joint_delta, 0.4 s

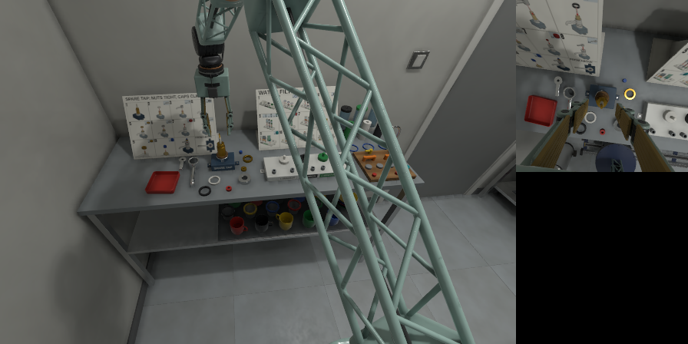R joints -18 45 78 1 57 17, 898 282 202, 0 1 -100, 0 -100 -1, 69. Torso joints 143. Camera 62 201 737, 72 -8 -69, -10 -99 0

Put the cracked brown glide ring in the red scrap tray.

R497542532492425507500
